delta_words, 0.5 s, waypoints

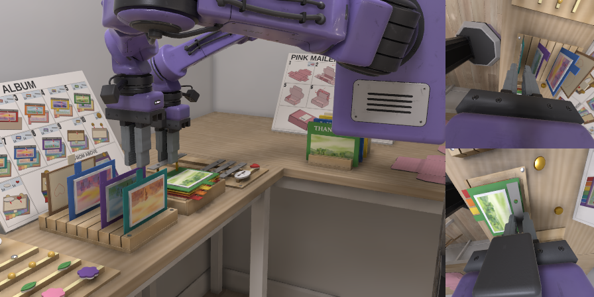R -124 336 1158, 0 100 0, -89 0 46, 17. L -153 268 912, 1 100 0, -89 1 46, 15. Base. Camera 400, 0 26 97, 100 -1 0

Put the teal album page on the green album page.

R left 1 down 23 close 17 L down 23 tipaway 0 close 15 B500500500
